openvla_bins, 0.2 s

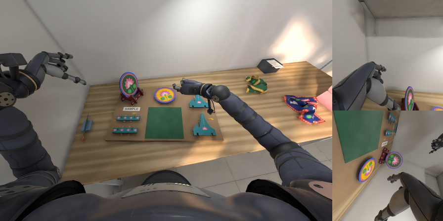R 108 -145 632, -6 -53 85, -99 12 1, 96, tips 15 -12 123, 23 106 124, 6 106 125, -10 40 66, -21 39 60. L -336 -154 413, 42 -14 90, 50 86 -10, 72, tips 15 12 123, 16 -105 124, 6 -44 74, -10 -40 66, -21 -39 60. Camera 616, 0 -58 -82

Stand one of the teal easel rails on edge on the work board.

133 141 140 89 121 124 255 128 128 128 128 128 128 128 128 128 128 128 128 128 128 128 128 128 128 128 128 128 191 128 128 128 128 128 128 128 128 128 128 128 128 128 128 128
